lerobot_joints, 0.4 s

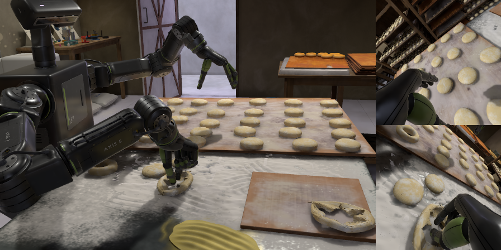R joints 62 64 -49 106 101 -76 -31, 442 -245 26, 0 0 -100, 37 93 0, 1, tips 15 35 124, 16 59 125, 7 44 73, -9 40 65, -21 39 58. L joints 90 40 -59 101 64 -100 51, 531 184 166, 0 0 -100, -100 0 0, 96, tips 15 12 123, 21 -106 124, 4 -106 125, -13 -107 122, -28 -104 102. Torso joints 219. Base. Camera 581 -1096 439, -11 95 -31, 99 11 -4
{"right_j1.pos": 61.7, "right_j2.pos": 64.4, "right_j3.pos": -49.3, "right_j4.pos": 106.5, "right_j5.pos": 101.4, "right_j6.pos": -75.5, "right_j7.pos": -31.5, "right_grip.pos": 1, "right_thumb_x.pos": 15.3, "right_thumb_y.pos": 35.3, "right_thumb_z.pos": 123.9, "right_index_x.pos": 15.9, "right_index_y.pos": 58.6, "right_index_z.pos": 125.2, "right_middle_x.pos": 6.5, "right_middle_y.pos": 43.6, "right_middle_z.pos": 72.9, "right_ring_x.pos": -9.5, "right_ring_y.pos": 39.6, "right_ring_z.pos": 64.8, "right_little_x.pos": -20.9, "right_little_y.pos": 39.3, "right_little_z.pos": 58.4, "left_j1.pos": 90.4, "left_j2.pos": 40.4, "left_j3.pos": -58.7, "left_j4.pos": 101.0, "left_j5.pos": 64.2, "left_j6.pos": -100.0, "left_j7.pos": 50.7, "left_grip.pos": 100, "left_thumb_x.pos": 15.1, "left_thumb_y.pos": 12.0, "left_thumb_z.pos": 123.1, "left_index_x.pos": 21.1, "left_index_y.pos": -105.7, "left_index_z.pos": 124.2, "left_middle_x.pos": 4.0, "left_middle_y.pos": -106.2, "left_middle_z.pos": 125.3, "left_ring_x.pos": -12.5, "left_ring_y.pos": -106.9, "left_ring_z.pos": 121.5, "left_little_x.pos": -28.1, "left_little_y.pos": -104.4, "left_little_z.pos": 102.2, "t1.pos": 219.0, "forward.pos": 0.0, "left.pos": 0.0, "turn_left.pos": 0.0}

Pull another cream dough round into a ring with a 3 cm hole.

{"right_j1.pos": 63.3, "right_j2.pos": 64.0, "right_j3.pos": -48.7, "right_j4.pos": 106.5, "right_j5.pos": 101.9, "right_j6.pos": -77.2, "right_j7.pos": -30.3, "right_grip.pos": 0, "right_thumb_x.pos": 15.0, "right_thumb_y.pos": 36.4, "right_thumb_z.pos": 124.5, "right_index_x.pos": 15.7, "right_index_y.pos": 57.3, "right_index_z.pos": 125.7, "right_middle_x.pos": 6.5, "right_middle_y.pos": 43.8, "right_middle_z.pos": 73.8, "right_ring_x.pos": -9.6, "right_ring_y.pos": 39.8, "right_ring_z.pos": 65.6, "right_little_x.pos": -20.9, "right_little_y.pos": 39.4, "right_little_z.pos": 60.1, "left_j1.pos": 90.4, "left_j2.pos": 40.4, "left_j3.pos": -58.7, "left_j4.pos": 101.0, "left_j5.pos": 64.2, "left_j6.pos": -100.0, "left_j7.pos": 50.7, "left_grip.pos": 100, "left_thumb_x.pos": 15.1, "left_thumb_y.pos": 12.0, "left_thumb_z.pos": 123.1, "left_index_x.pos": 21.1, "left_index_y.pos": -105.7, "left_index_z.pos": 124.2, "left_middle_x.pos": 4.0, "left_middle_y.pos": -106.2, "left_middle_z.pos": 125.3, "left_ring_x.pos": -12.5, "left_ring_y.pos": -106.9, "left_ring_z.pos": 121.5, "left_little_x.pos": -28.1, "left_little_y.pos": -104.4, "left_little_z.pos": 102.2, "t1.pos": 219.0, "forward.pos": 0.0, "left.pos": 0.0, "turn_left.pos": 0.0}
